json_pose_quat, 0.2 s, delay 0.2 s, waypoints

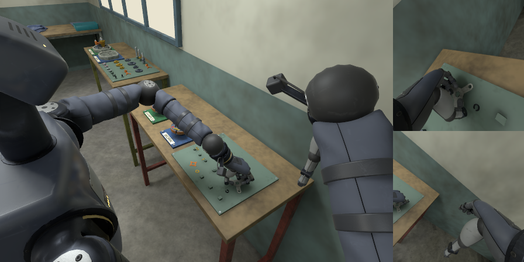R 505 -275 356, 0 0 -100, 100 0 0, 96, tips 15 -12 123, 21 106 124, 4 106 125, -13 107 122, -28 104 102. L 569 -20 5, 0 0 -100, -85 52 0, 16, tips 17 -24 106, 17 -67 108, 6 -43 72, -10 -40 65, -21 -39 58. Base. Camera 131 -389 672, 45 67 -60, 83 -56 0
{"right": {"position": [0.505, -0.275, 0.356], "rotation": [0.001, -0.706, -0.708, 0.002], "gripper": 0.096, "thumb": [0.015, -0.012, 0.123], "index": [0.021, 0.106, 0.124], "middle": [0.004, 0.106, 0.125], "ring": [-0.013, 0.107, 0.122], "little": [-0.028, 0.104, 0.102]}, "left": {"position": [0.569, -0.020, 0.005], "rotation": [0.000, 0.489, -0.872, -0.002], "gripper": 0.016, "thumb": [0.017, -0.024, 0.106], "index": [0.017, -0.067, 0.108], "middle": [0.006, -0.043, 0.072], "ring": [-0.010, -0.040, 0.065], "little": [-0.021, -0.039, 0.058]}, "base": [0.000, 0.000, 0.000]}

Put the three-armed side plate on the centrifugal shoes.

{"right": {"rotation": [0.001, -0.705, -0.710, 0.002]}, "left": {"position": [0.569, -0.020, 0.007], "rotation": [-0.001, 0.485, -0.874, 0.000], "gripper": 0.001, "thumb": [0.017, -0.026, 0.106], "index": [0.018, -0.063, 0.105], "middle": [0.006, -0.043, 0.068], "ring": [-0.010, -0.040, 0.061], "little": [-0.021, -0.040, 0.055]}}
